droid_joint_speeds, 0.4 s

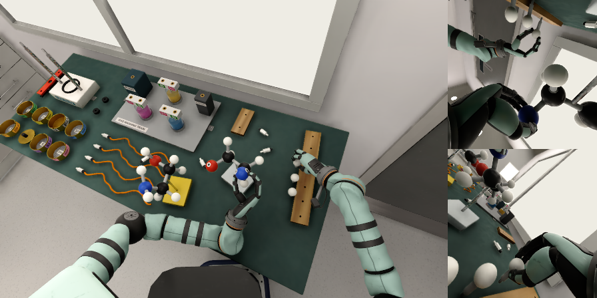R joints 2 44 2 109 82 -46 -16, 483 -315 75, 44 23 -87, 75 44 50, 20, tips 13 21 104, 18 52 106, 3 54 105. L joints 57 6 -94 88 -49 -99 44, 403 -133 185, 82 20 54, -8 97 -24, 30, tips 13 -17 104, 18 -60 105, 3 -60 105. Torso joints 290. Base. Camera 148 -155 850, 46 10 -88, -2 -99 -13

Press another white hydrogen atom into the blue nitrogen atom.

[0.46, 0.46, -0.21, 0.48, -0.04, -0.85, 1.01, 0.95, 0.002, 0.014, -0.004, -0.002, -0.009, -0.003, 0.000, -0.002, 0.000, 0.00, 0.00, 0.00, 0.00, 0.00, 0.00, 0.00, 0.81, 0.000, 0.000, 0.000, 0.000, 0.000, 0.000, 0.000, 0.000, 0.000, 0.000, 0.000, 0.000, 0.000]
